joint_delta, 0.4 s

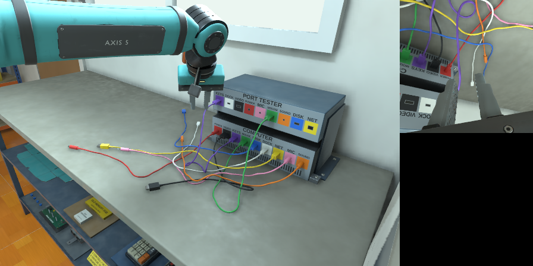R joints 13 -9 102 23 73 -62, 623 -49 198, 33 30 -90, -70 72 -1, 25. Base. Camera 99 -491 465, 68 57 -46, 65 -76 1

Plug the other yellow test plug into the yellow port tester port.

R386473553528579280500
